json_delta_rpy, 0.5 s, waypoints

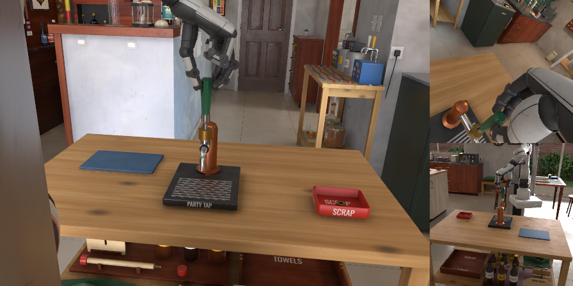R 537 -359 291, 1 1 -100, 7 -100 -1, 19, tips 20 46 176, 34 88 178, 8 85 177, -14 60 80, -31 60 72. Camera -264 -118 443, 89 -30 -34, -31 -95 3

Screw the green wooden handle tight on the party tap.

{"arm": {"position": {"x": 2.7, "y": 1.1, "z": 0.1}, "rotation": {"roll": -0.4, "pitch": 0.6, "yaw": -47.5}, "grip": 0.03, "thumb": {"thumb_x": 4.4, "thumb_y": 26.8, "thumb_z": -9.1}, "index": {"index_x": -2.6, "index_y": -14.7, "index_z": -4.6}, "middle": {"middle_x": -0.2, "middle_y": -11.1, "middle_z": -4.9}, "ring": {"ring_x": -0.2, "ring_y": 0.4, "ring_z": -0.1}, "little": {"little_x": 0.6, "little_y": 0.0, "little_z": -0.1}}}
